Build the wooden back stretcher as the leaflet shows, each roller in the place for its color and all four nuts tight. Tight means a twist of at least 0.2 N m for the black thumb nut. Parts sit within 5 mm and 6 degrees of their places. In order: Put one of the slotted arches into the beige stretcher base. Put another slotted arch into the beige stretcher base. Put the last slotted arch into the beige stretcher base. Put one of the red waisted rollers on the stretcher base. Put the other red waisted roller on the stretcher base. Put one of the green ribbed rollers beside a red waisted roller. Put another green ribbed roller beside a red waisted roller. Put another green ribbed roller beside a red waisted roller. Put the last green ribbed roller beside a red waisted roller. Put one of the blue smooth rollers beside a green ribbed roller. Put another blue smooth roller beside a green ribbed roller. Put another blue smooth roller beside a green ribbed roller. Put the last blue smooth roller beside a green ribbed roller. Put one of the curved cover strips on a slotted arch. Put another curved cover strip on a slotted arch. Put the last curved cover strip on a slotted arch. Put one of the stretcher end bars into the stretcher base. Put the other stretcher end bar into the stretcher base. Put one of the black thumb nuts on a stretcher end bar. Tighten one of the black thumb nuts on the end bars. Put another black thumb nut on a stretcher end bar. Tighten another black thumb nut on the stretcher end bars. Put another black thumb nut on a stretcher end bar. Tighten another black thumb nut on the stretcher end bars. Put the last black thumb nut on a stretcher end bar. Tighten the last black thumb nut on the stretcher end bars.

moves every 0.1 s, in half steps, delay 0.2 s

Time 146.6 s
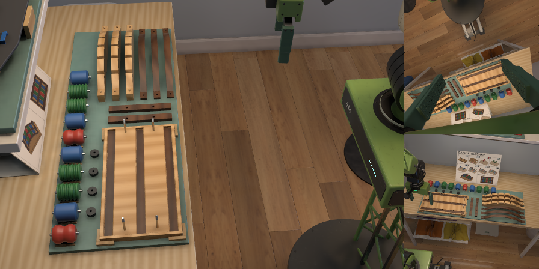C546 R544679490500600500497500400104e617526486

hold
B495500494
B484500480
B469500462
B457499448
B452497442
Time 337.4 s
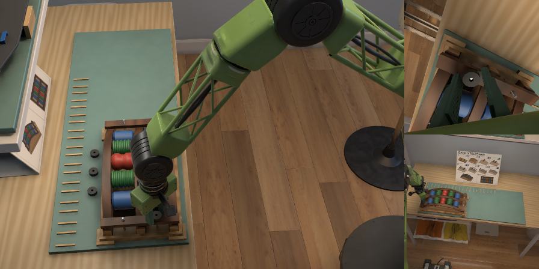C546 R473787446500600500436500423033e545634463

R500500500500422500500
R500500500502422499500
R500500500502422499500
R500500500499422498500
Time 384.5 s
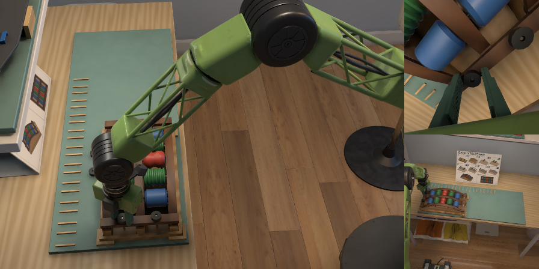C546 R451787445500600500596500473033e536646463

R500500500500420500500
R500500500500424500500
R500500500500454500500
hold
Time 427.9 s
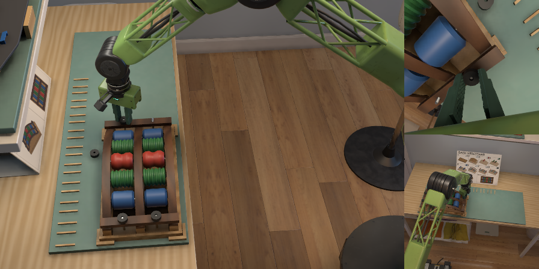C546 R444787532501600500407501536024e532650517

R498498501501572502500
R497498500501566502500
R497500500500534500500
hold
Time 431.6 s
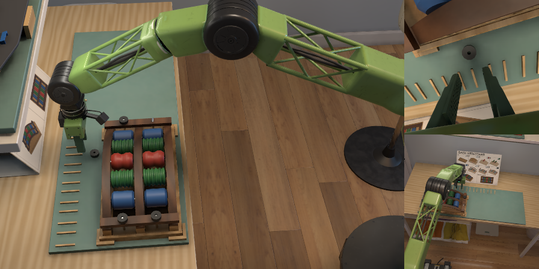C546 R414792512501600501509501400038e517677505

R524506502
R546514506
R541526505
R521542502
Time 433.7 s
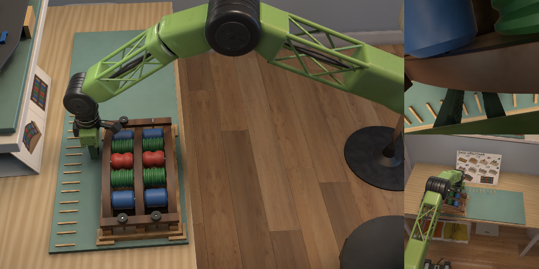C546 R423801513501600501509501400026e518674506

R508418504500442500500
R516426508499430498500
R524432512499428498500
R532446516502428499500
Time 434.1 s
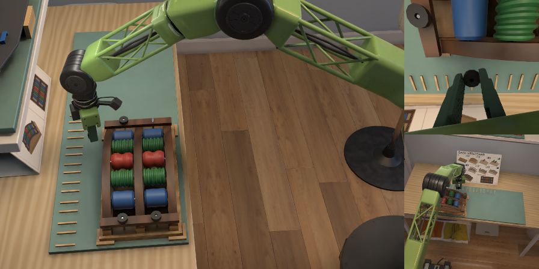C546 R424781514500600501539501408026e524662505

R539454519502428499500
R543462521499428498500
R545472524499428498500
R549478526500428500500
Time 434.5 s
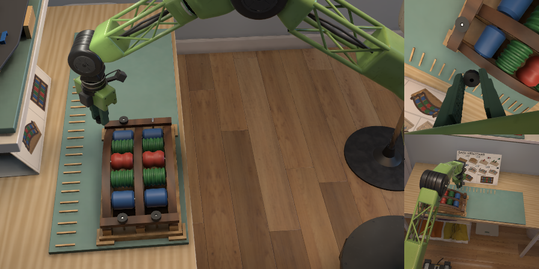C546 R433768518500600501586500448026e532647508

R551484525502428499500
R552488526500428497500
R552494526499428498500
R553498528500428500500
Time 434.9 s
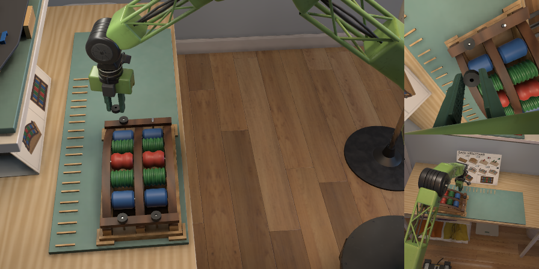C546 R444765523500600501600500502026e540638511

R555502527502428499500
R555512527500428497500
R551522529499428498500
R546540526499428498500
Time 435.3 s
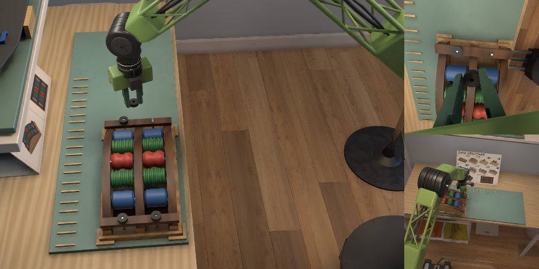C546 R454765529500600501587499549026e545632514

R537552517500432500500
R521558512500444500500
R510550507500458500500
R504532502500476500500
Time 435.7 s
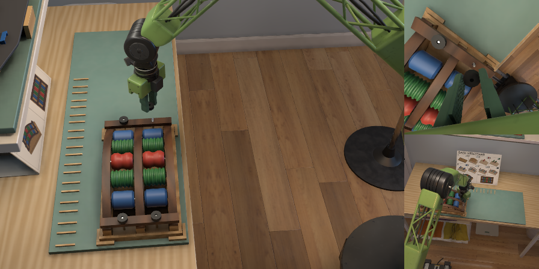C546 R464775534500600501551499586026e546631518

R502514499
hold
hold
hold
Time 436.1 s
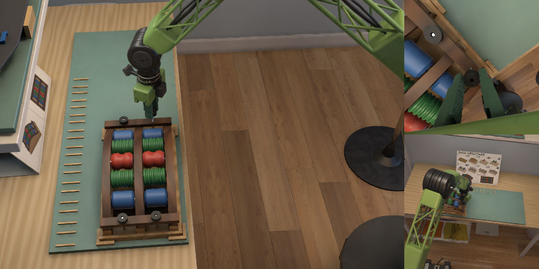C546 R464781534500600501537499593026e544634519

R498508501
R498514504
R500516503
R500514500
R500514500
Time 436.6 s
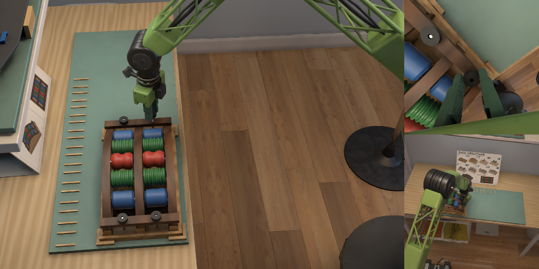C546 R464783535500600501537499593026e543635519

R500514500502506499500
R500516500502534499500
R500516500500564500500
R500516500500580500500
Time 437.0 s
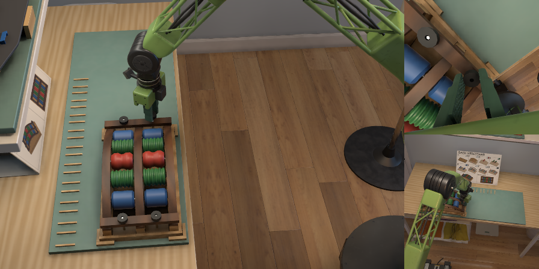C546 R464784535500600501542499591026e542636519

R501516502500582500500
R500516500501582502500
R500516500501582502500
R500516500500582500500
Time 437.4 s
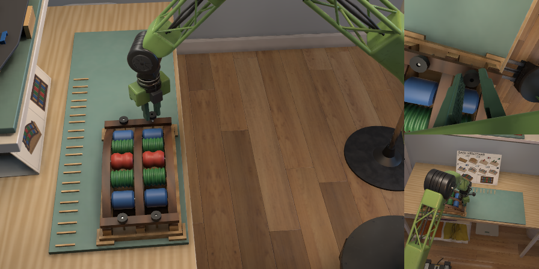C546 R464784535500600501586500552026e542636520

R500516500500582500500
R500516500500582500500
R500516500500582500500
R500516500500582500500
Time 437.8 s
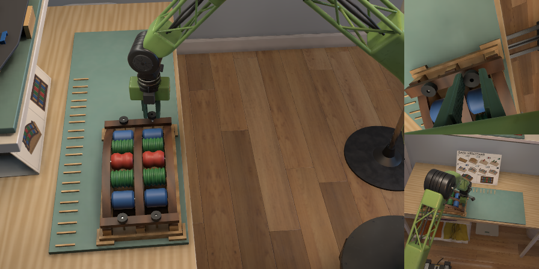C546 R464784535500600501600500492026e542636520

R500516500502582499500
R502516499500580500500
R502516499500580500500
R500516500500582500500
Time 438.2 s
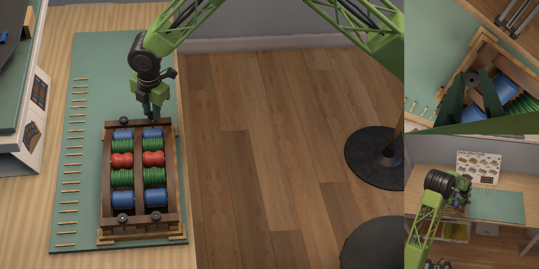C546 R465784535501600501577500436026e542636520

R500516500500582500500
R500516500501582502500
R499516498502582499500
R499518498500582500500
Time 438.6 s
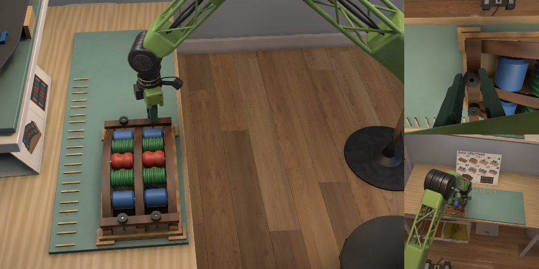C546 R465784535500600501518501402026e542636520

R499518498500582500500
R500518500500582500500
R500518500500582500500
R499518498501582502500
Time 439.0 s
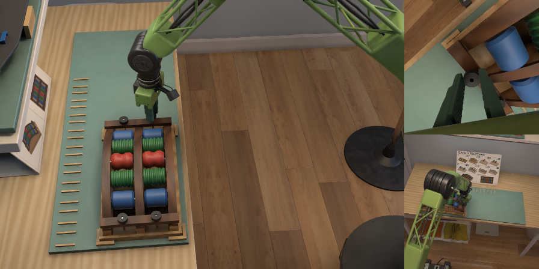C546 R465784535501600501464501407026e542636520

R499518498501582502500
R499518498500582500500
R500518500500582500500
R500518500500582500500
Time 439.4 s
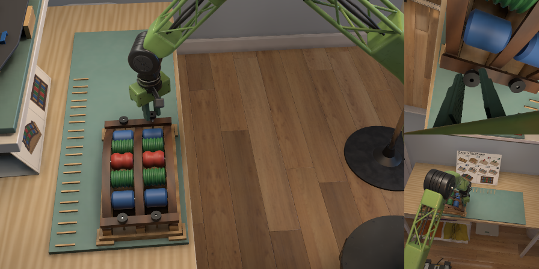C546 R464784534500600501412500452026e542636519

R500516500500582500500
R500516500500582500500
R499516498500582500500
R499516498500582500500
